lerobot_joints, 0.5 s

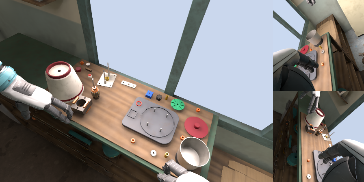R joints 88 81 -60 119 112 -74 -20, 403 -291 295, 0 0 -100, 50 86 0, 96, tips 15 -12 123, 21 106 124, 4 106 125. L joints 89 53 -72 130 82 -67 18, 401 109 235, -1 0 -100, -50 86 0, 96, tips 15 12 123, 21 -106 124, 4 -106 125. Torso joints 296. Base. Camera 322 -215 657, 57 30 -76, 53 -84 7
{"right_j1.pos": 88.0, "right_j2.pos": 80.6, "right_j3.pos": -59.9, "right_j4.pos": 119.1, "right_j5.pos": 111.6, "right_j6.pos": -73.8, "right_j7.pos": -20.1, "right_grip.pos": 100, "right_thumb_x.pos": 15.0, "right_thumb_y.pos": -12.0, "right_thumb_z.pos": 123.1, "right_index_x.pos": 21.2, "right_index_y.pos": 105.6, "right_index_z.pos": 124.2, "right_middle_x.pos": 4.1, "right_middle_y.pos": 106.3, "right_middle_z.pos": 125.3, "left_j1.pos": 89.0, "left_j2.pos": 52.9, "left_j3.pos": -72.0, "left_j4.pos": 130.0, "left_j5.pos": 82.5, "left_j6.pos": -66.5, "left_j7.pos": 18.1, "left_grip.pos": 100, "left_thumb_x.pos": 15.2, "left_thumb_y.pos": 12.0, "left_thumb_z.pos": 123.1, "left_index_x.pos": 21.2, "left_index_y.pos": -105.7, "left_index_z.pos": 124.2, "left_middle_x.pos": 4.1, "left_middle_y.pos": -106.2, "left_middle_z.pos": 125.3, "t1.pos": 295.9, "forward.pos": 0.0, "left.pos": 0.0, "turn_left.pos": 0.0}

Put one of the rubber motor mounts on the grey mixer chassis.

{"right_j1.pos": 88.0, "right_j2.pos": 80.7, "right_j3.pos": -59.9, "right_j4.pos": 119.1, "right_j5.pos": 111.7, "right_j6.pos": -73.7, "right_j7.pos": -20.1, "right_grip.pos": 100, "right_thumb_x.pos": 15.0, "right_thumb_y.pos": -12.0, "right_thumb_z.pos": 123.1, "right_index_x.pos": 21.2, "right_index_y.pos": 105.6, "right_index_z.pos": 124.3, "right_middle_x.pos": 4.0, "right_middle_y.pos": 106.3, "right_middle_z.pos": 125.3, "left_j1.pos": 89.0, "left_j2.pos": 52.9, "left_j3.pos": -72.0, "left_j4.pos": 130.0, "left_j5.pos": 82.4, "left_j6.pos": -66.6, "left_j7.pos": 18.2, "left_grip.pos": 100, "left_thumb_x.pos": 15.2, "left_thumb_y.pos": 12.0, "left_thumb_z.pos": 123.1, "left_index_x.pos": 21.2, "left_index_y.pos": -105.6, "left_index_z.pos": 124.2, "left_middle_x.pos": 4.1, "left_middle_y.pos": -106.2, "left_middle_z.pos": 125.3, "t1.pos": 295.9, "forward.pos": 16.4, "left.pos": -8.2, "turn_left.pos": 0.5}
